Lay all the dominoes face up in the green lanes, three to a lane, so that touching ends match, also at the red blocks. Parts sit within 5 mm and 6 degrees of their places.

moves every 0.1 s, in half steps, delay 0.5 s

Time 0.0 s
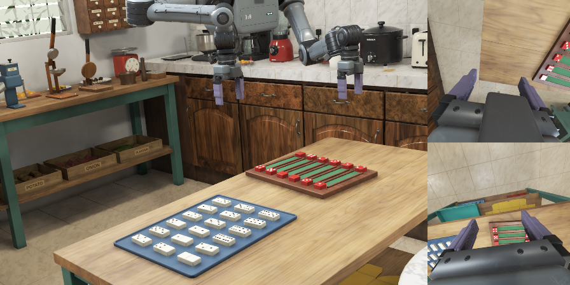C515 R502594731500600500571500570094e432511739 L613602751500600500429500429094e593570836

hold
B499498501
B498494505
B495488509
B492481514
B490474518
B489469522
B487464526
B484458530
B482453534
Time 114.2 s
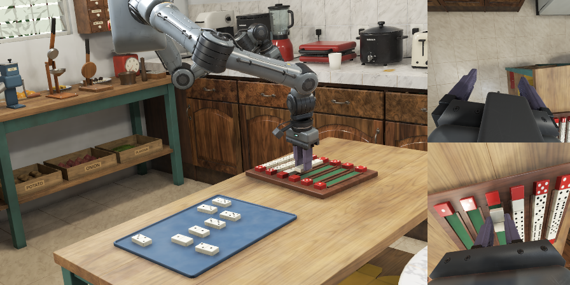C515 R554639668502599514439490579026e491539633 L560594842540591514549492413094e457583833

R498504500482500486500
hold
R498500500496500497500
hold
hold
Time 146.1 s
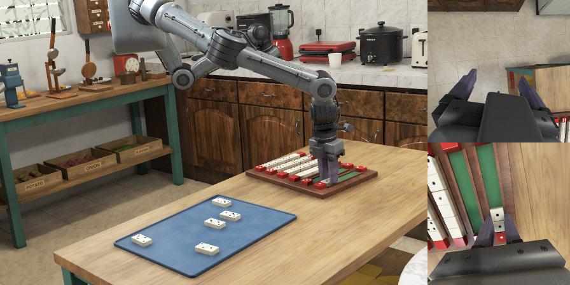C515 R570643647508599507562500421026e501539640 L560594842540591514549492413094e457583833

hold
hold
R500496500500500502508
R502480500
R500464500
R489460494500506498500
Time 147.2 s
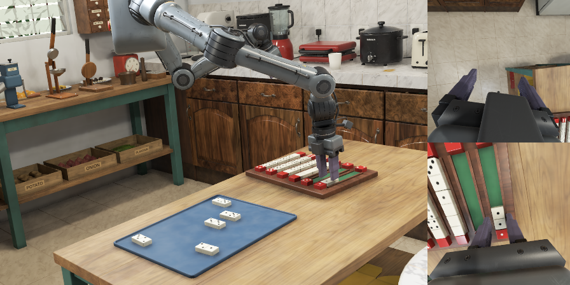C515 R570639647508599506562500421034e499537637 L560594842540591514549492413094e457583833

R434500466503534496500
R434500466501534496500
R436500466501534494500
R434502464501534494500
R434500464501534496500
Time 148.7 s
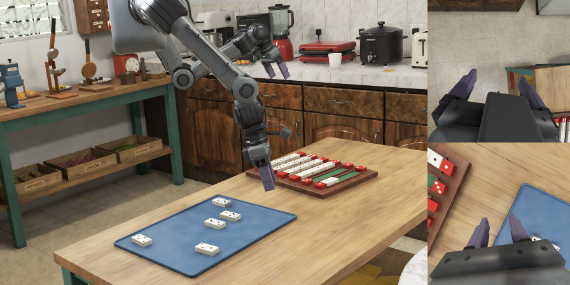C515 R522635621522597495480500402044e463507612 L560594842540591514549492413094e457583833

R447514471498526498500
R460510477498520500500
R473508484498514498500
R483506492498510498500
R493504496
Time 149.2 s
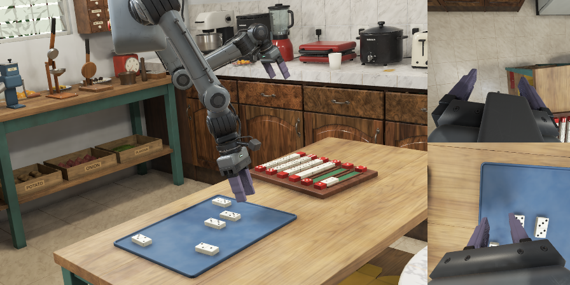C515 R504639611523596486449500414044e460501612 L560594842540591514549492413094e457583833

R498502500
hold
hold
hold
hold
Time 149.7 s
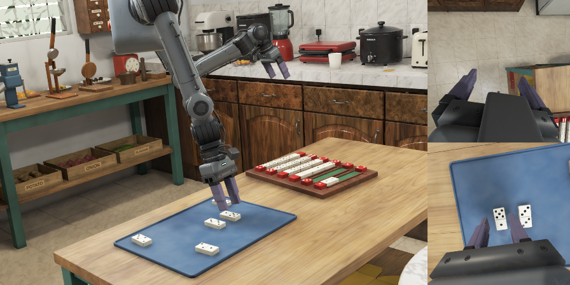C515 R494642606523595481434500425044e459501612 L560594842540591514549492413094e457583833

R498514500
R498524500500498500500
R498524502
R500518500500500500460
R500512500500500500460
R502506500500500500460
hold
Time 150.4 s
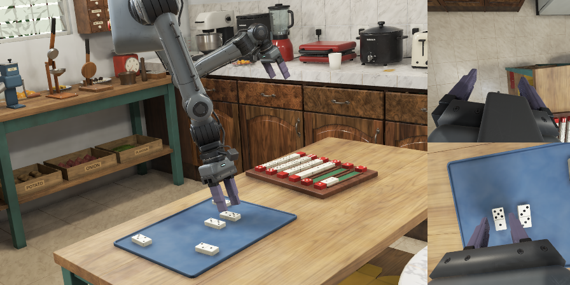C515 R494643606522595480434500425044e459503612 L560594842540591514549492413094e457583833

R500498500500500500460
R500500500
hold
hold
hold
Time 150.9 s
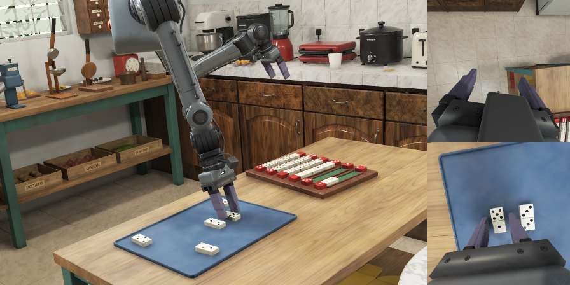C515 R493647606522596481435500424040e460507612 L560594842540591514549492413094e457583833

hold
R500480500
R502462500
R511458504500494500500
R523466515502488500500
R540474525502482500500
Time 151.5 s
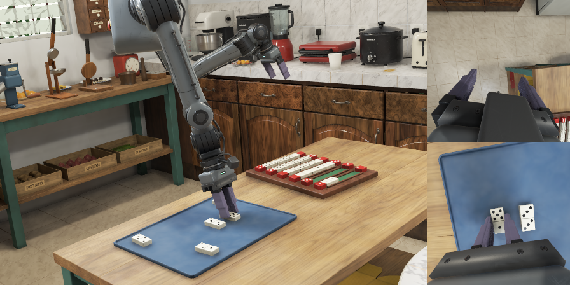C515 R494647606522596481435500424026e460507612 L560594842540591514549492413094e457583833

R557478532502476498500
R568480539502470498500
R573480540502468498500
R575480542502466498500
R575482544502466498500
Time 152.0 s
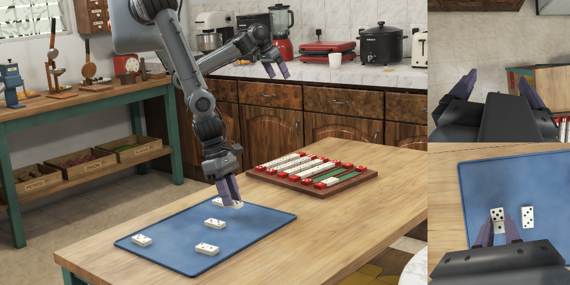C515 R499638609524596483441500419026e459499612 L560594842540591514549492413094e457583833

R575488544502466500500
R577492543502466500500
R577496543504466499500
R575500542504466499500
R575500542502466500500
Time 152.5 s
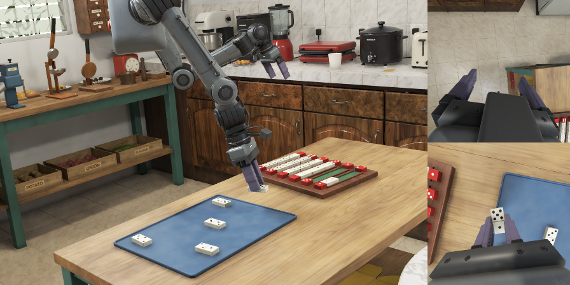C515 R519633620529596494469503405026e461501612 L560594842540591514549492413094e457583833

R577500545502466500500
R575500544502466500500
R575500542502466500500e548552526
R575504542502468500500e557550532
R577510543502468500500e563550540
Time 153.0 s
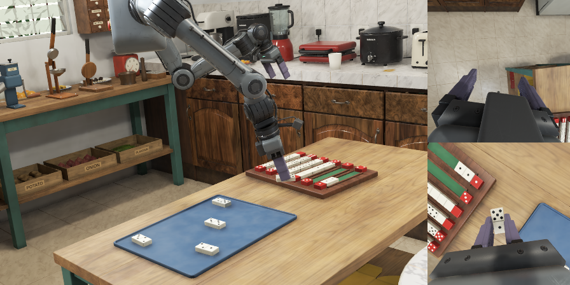C515 R538632631529596505499506400026e465511613 L560594842540591514549492413094e457583833

R575516542502466500500
R575514542502466500500
R568516539502470502500
R561514533500474502500
R546512526500480500500
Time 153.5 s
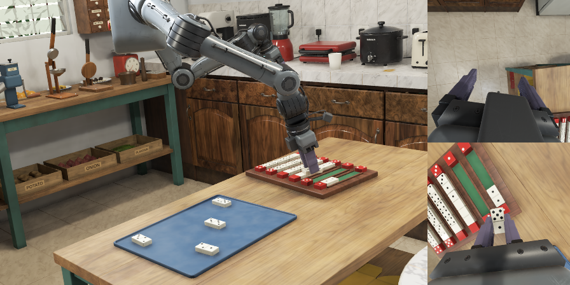C515 R559632643525595516531508405026e477526619 L560594842540591514549492413094e457583833

R531508517500486500500
R517506508500492500500
R509502504500496500500
R504502501500498500500
hold
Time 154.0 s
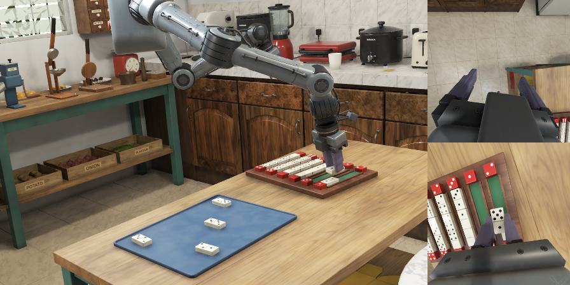C515 R578636654518595524556510418026e497537636 L560594842540591514549492413094e457583833

hold
hold
R500502500
hold
hold
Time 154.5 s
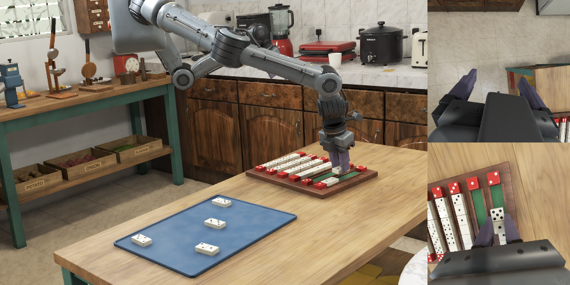C515 R581638656516595525561510422026e504538643 L560594842540591514549492413094e457583833

hold
R498512500
R496526499502500498500
R496526499
R498518498
R501508494
R501502494498500500500
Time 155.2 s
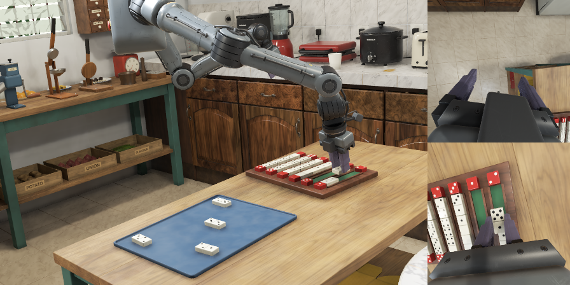C515 R581638656516595525561510422026e504538643 L560594842540591514549492413094e457583833

R501504496491500494500
R498506500484500488500
R496504499488500489500
R498502500
hold
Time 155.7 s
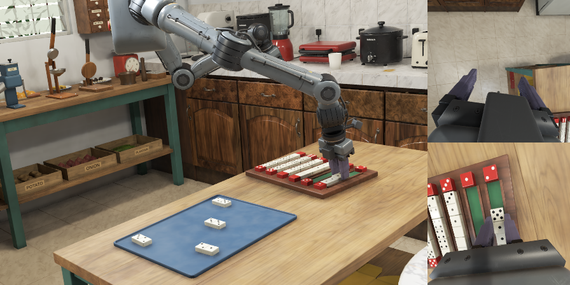C515 R581643655517595526561510422026e504541645 L560594842540591514549492413094e457583833

hold
R498502500500500500510
R498502500500500500508
hold
hold
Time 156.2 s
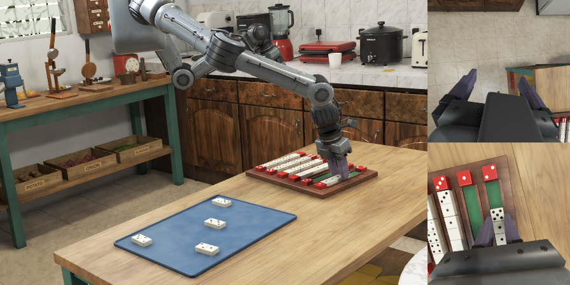C515 R581644655523595519562500421026e499541640 L560594842540591514549492413094e457583833

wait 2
R500490500500500500510
R500472500
R496460499500504500500
R486462497498508502500
R469474493497514505500
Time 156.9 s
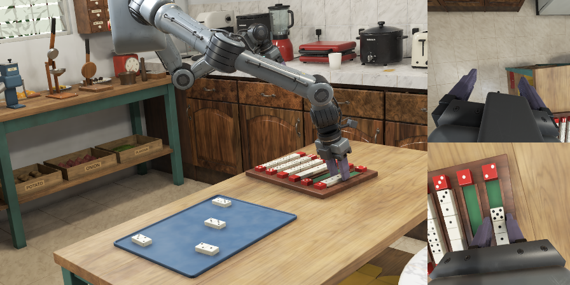C515 R580644655523595519562500421034e499541640 L560594842540591514549492413094e457583833

R453490490496520507500
R440498485496526509500
R432500484494530511500
R430500481493532513500
R428500483495534513500
